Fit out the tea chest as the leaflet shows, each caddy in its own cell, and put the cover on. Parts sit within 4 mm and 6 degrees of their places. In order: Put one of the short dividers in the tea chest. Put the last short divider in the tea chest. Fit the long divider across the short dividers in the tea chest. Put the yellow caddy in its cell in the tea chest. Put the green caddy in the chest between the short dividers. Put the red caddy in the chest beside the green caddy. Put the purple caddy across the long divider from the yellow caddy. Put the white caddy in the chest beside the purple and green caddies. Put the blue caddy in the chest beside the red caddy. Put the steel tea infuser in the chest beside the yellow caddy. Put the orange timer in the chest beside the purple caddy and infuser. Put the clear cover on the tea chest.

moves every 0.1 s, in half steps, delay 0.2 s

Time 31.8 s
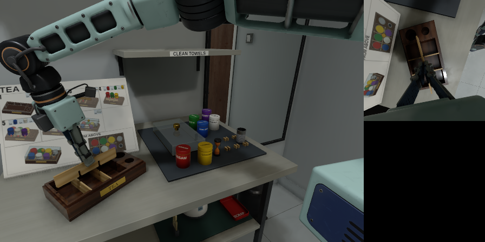C521 R435575365515597521581500441003e509483341

R500500500500500500500
hold
hold
hold
hold
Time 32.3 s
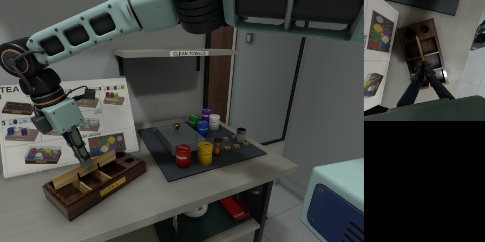C521 R435575365515597520581500441003e509484341

R500504500
R502508499502502499500
R502512499
R499512498
R499512498
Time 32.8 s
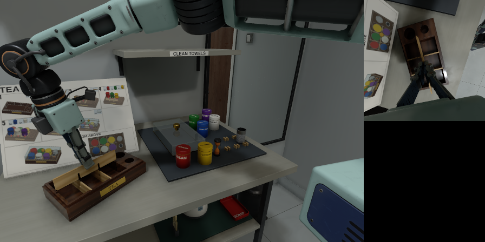C521 R435576365515597520580500440003e508484341

R500510500
R500506500
hold
hold
hold
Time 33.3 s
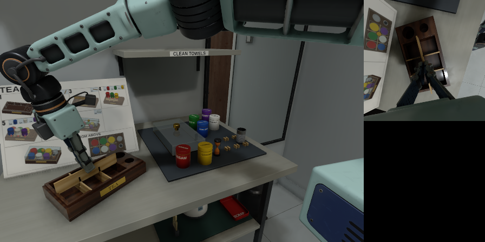C521 R435579365515597521580500440003e508486340

hold
hold
R500514500
R500526500
R500532500
